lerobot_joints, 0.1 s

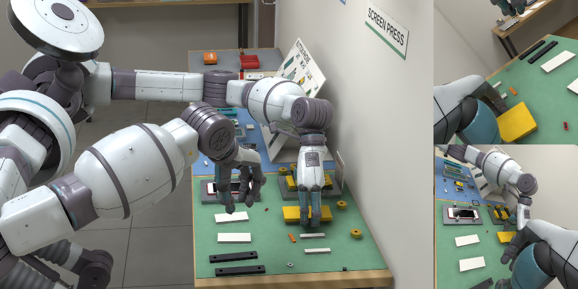R joints -10 98 63 118 111 -65 -13, 611 -350 162, 0 0 -100, 66 75 0, 27, tips 21 34 153, 29 84 156, 6 79 153. L joints 118 15 -75 78 96 -68 -29, 785 -183 21, 0 1 -100, -2 100 1, 52, tips 22 -21 153, 30 -93 154, 6 -93 154. Torso joints 278. Camera 593 -1417 838, -2 89 -45, 100 1 -2
{"right_j1.pos": -10.4, "right_j2.pos": 98.3, "right_j3.pos": 62.9, "right_j4.pos": 118.3, "right_j5.pos": 111.4, "right_j6.pos": -65.2, "right_j7.pos": -13.4, "right_grip.pos": 23, "right_thumb_x.pos": 21.3, "right_thumb_y.pos": 33.6, "right_thumb_z.pos": 153.4, "right_index_x.pos": 29.5, "right_index_y.pos": 83.8, "right_index_z.pos": 155.7, "right_middle_x.pos": 5.7, "right_middle_y.pos": 78.6, "right_middle_z.pos": 153.4, "left_j1.pos": 117.6, "left_j2.pos": 14.6, "left_j3.pos": -75.5, "left_j4.pos": 78.4, "left_j5.pos": 96.3, "left_j6.pos": -67.7, "left_j7.pos": -29.1, "left_grip.pos": 43, "left_thumb_x.pos": 21.7, "left_thumb_y.pos": -21.1, "left_thumb_z.pos": 153.3, "left_index_x.pos": 29.6, "left_index_y.pos": -93.1, "left_index_z.pos": 154.5, "left_middle_x.pos": 5.5, "left_middle_y.pos": -93.3, "left_middle_z.pos": 154.2, "t1.pos": 278.4}

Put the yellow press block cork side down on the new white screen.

{"right_j1.pos": -10.3, "right_j2.pos": 98.3, "right_j3.pos": 62.9, "right_j4.pos": 118.3, "right_j5.pos": 111.4, "right_j6.pos": -65.2, "right_j7.pos": -13.4, "right_grip.pos": 51, "right_thumb_x.pos": 21.3, "right_thumb_y.pos": -3.4, "right_thumb_z.pos": 154.4, "right_index_x.pos": 23.5, "right_index_y.pos": 118.8, "right_index_z.pos": 155.7, "right_middle_x.pos": 7.7, "right_middle_y.pos": 52.6, "right_middle_z.pos": 108.4, "left_j1.pos": 117.6, "left_j2.pos": 14.6, "left_j3.pos": -75.5, "left_j4.pos": 78.4, "left_j5.pos": 96.3, "left_j6.pos": -67.7, "left_j7.pos": -29.1, "left_grip.pos": 31, "left_thumb_x.pos": 22.4, "left_thumb_y.pos": -30.6, "left_thumb_z.pos": 152.4, "left_index_x.pos": 29.6, "left_index_y.pos": -87.2, "left_index_z.pos": 153.6, "left_middle_x.pos": 5.6, "left_middle_y.pos": -89.4, "left_middle_z.pos": 153.2, "t1.pos": 278.4}
